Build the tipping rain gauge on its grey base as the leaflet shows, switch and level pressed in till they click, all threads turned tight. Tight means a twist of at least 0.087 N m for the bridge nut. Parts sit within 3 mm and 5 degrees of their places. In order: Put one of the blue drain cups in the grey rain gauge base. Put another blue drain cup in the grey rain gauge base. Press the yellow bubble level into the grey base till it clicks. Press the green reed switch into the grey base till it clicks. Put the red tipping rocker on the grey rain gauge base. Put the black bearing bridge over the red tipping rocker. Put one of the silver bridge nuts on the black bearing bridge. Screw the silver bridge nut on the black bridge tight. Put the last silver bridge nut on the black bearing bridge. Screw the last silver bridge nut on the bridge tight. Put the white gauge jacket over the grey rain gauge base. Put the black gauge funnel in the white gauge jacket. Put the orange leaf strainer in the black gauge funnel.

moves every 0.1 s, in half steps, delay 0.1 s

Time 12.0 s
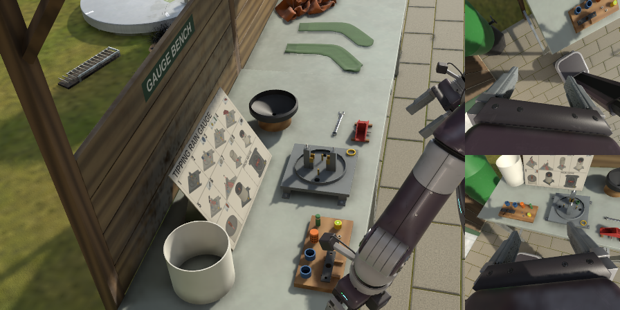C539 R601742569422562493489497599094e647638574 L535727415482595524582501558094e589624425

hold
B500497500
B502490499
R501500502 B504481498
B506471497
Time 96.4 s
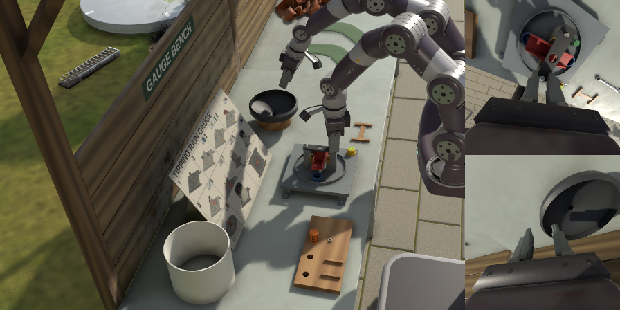C539 R518783692469594514458500409039e592694660 L550783598499600500490500599017e589676569

L501500498500380500500
L501498498500380500500
L502498500500380500500
L502498500500380500500
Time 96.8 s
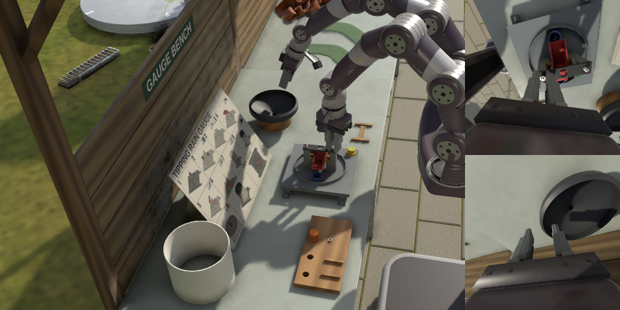C539 R518783692469594514458500409039e592694660 L550784598500600500416500554017e589676569

L501498498500380500500
L501498498500380500500
L501500498500382500500
L502500500500382500500
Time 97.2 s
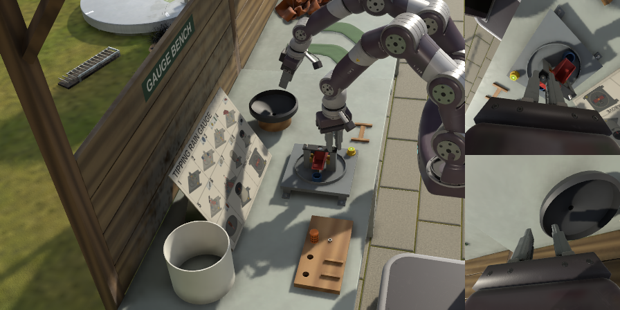C539 R518783692469594514458500409039e592694660 L550783598500600500405500468017e589676569

L502498500500380500500
L502498500500380502500
L501498498500380502500
L501498498500380500500
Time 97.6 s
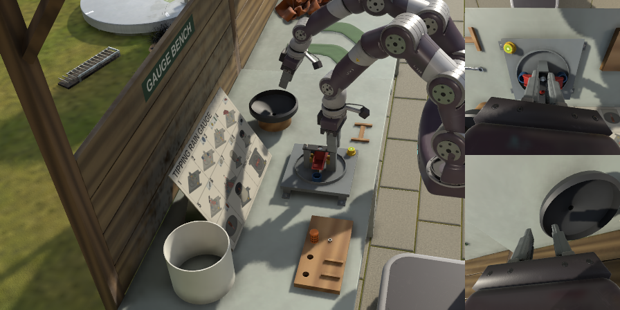C539 R518783692469594514458500409039e592694660 L550784598500600500465500406017e589676569

L501498498502380500500
L500498500502380500500
L502498500500380500500
L501498498500382500500
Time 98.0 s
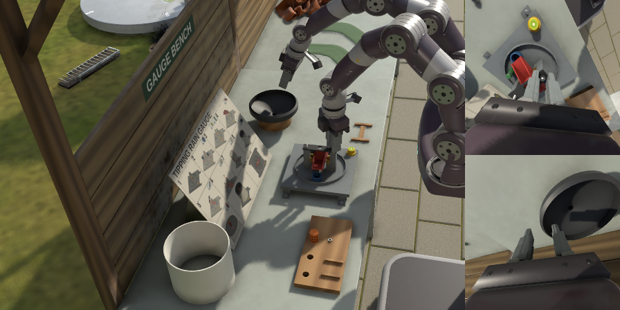C539 R518783692469594514458500409039e592694660 L550784598500600501552500415017e589676569

L501500498500382502500
L501500498500380502500
L502498500500380500500
L502498500500388500500
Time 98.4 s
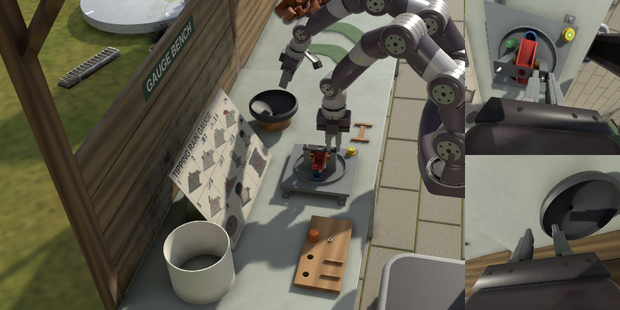C539 R518783692469594514458500409039e592694660 L550784598500600500599500487017e589676569

L502498500500430500500
hold
L501498498500496500500
hold
